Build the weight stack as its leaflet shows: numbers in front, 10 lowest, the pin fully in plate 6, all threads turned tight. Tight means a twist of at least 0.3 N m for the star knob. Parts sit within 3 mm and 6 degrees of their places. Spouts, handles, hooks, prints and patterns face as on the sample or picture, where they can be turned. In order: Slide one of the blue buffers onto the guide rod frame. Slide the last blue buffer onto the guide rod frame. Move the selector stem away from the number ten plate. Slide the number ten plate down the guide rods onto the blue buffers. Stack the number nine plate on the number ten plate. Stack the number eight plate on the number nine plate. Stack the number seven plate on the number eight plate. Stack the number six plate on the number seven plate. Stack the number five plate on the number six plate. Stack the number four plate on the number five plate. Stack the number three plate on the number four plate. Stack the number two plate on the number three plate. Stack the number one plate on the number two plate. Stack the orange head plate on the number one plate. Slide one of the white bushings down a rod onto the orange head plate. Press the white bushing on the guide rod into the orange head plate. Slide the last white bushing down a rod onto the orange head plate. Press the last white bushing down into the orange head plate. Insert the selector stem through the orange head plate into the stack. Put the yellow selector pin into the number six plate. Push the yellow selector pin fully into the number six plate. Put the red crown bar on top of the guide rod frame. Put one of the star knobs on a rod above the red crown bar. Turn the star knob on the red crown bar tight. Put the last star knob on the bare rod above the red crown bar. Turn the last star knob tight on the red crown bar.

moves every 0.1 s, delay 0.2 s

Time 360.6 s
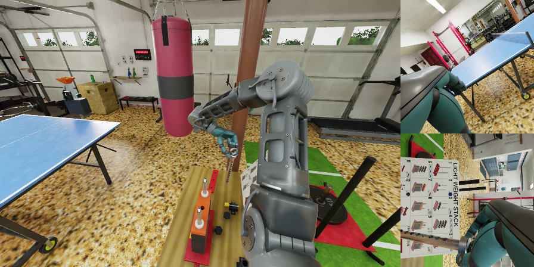C530 R536599380533571437589500546013t516529624i516569625m507545563r490543556e551518341 L407606151461592504592539491096t515512623i521394624m504394625r487393622e512595084 E415530

R494493496498481498500
R495493496498481498500
R495493496498480498500
R495493496498480498500
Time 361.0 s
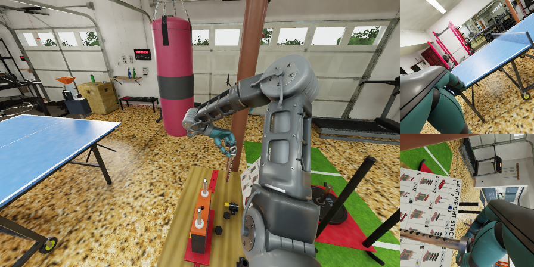C530 R535596379549568445575500566013t516529624i516569625m507545563r490543556e552516338 L407606151461592504592539491096t515512623i521394624m504394625r487393622e512595084 E415530

R495492496498480498500e509496492
R495493496498481497500e514501495
R495493495499481497500e518504497
R496493495499480497500e520506498
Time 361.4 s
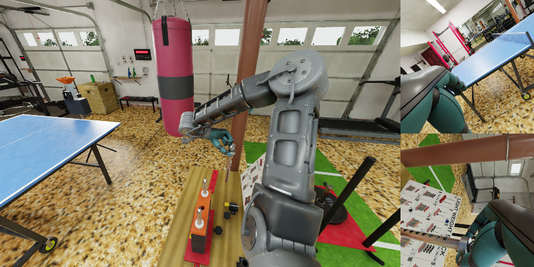C530 R533593378566564461550500586013t516529624i516569625m507545563r490543556e554514334 L407606151461592504592539491096t515512623i521394624m504394625r487393622e512595084 E415530

R495492494499480497500e521506498
R493493493499480497500e518506498
R485494485499481497500e509504499
R475495476500482497500
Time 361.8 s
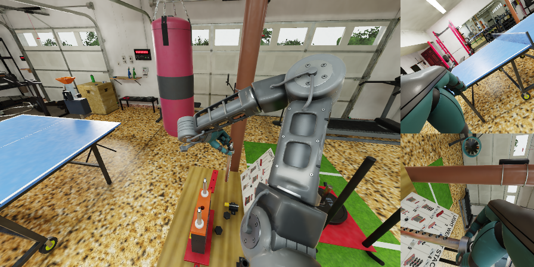C530 R532590377577560481524500597013t516529624i516569625m507545563r490543556e562516333 L407606151461592504592539491096t515512623i521394624m504394625r487393622e512595084 E415530

R465498467500487498500
R460500463500493499500
R457502461499497499500
R458504462e454503518
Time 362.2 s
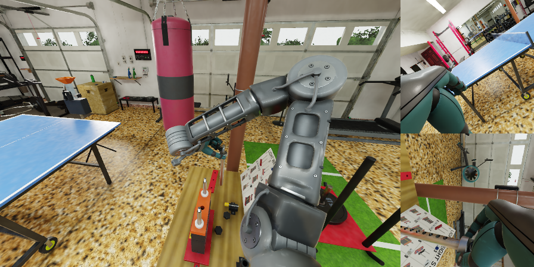C530 R521589367582558499502500600013t517529624i516569625m507545563r490543556e562516334 L408606151461592504592539491096t515512623i521394624m504394625r487393622e512595084 E415530

R463506466e453500511
R470509473e458498505
R481513483
R490516492
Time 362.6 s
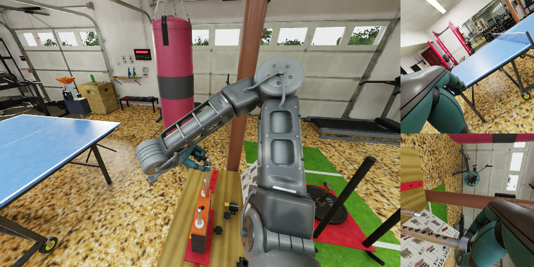C530 R507590354582557500499500600013t517529624i516569625m507545563r490543556e545517341 L407606151461592504592539491096t515512623i521394624m504394625r487393622e512595084 E415530

R497511497t499519494
hold
R500500500
hold
